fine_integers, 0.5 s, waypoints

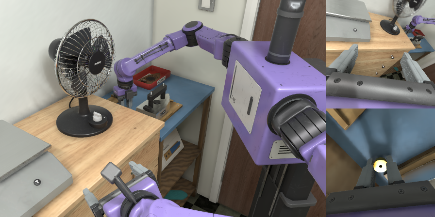R 466 -449 26, 0 0 -100, -89 -46 0, 27. L 512 301 320, 35 -87 -36, -87 -44 22, 94. Base. Camera 495 757 775, -14 -84 -52, -99 13 5
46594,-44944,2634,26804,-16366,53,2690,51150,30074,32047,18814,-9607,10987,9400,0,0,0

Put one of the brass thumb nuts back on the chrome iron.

43267,-44222,11185,30804,-6186,-43,0,51108,30102,32011,18811,-9610,10992,9400,-18,0,6
